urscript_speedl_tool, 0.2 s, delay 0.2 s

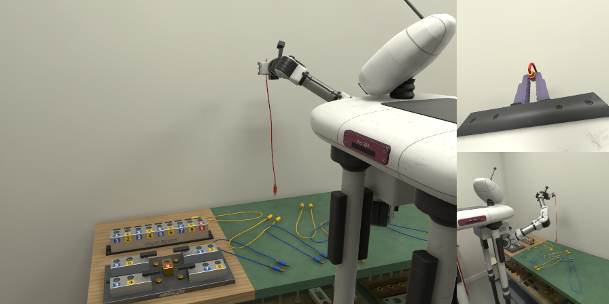R 146 130 1613, -25 7 97, 97 -2 25, 13. Base. Camera 774, -1 29 96, 100 2 0

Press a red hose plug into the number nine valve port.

speedl(in_tool([0.000, 0.000, 0.000, 0.00, 0.00, 0.00]), a=5)
rq_move(255)
set_base([-0.005, 0.044, 0.00])
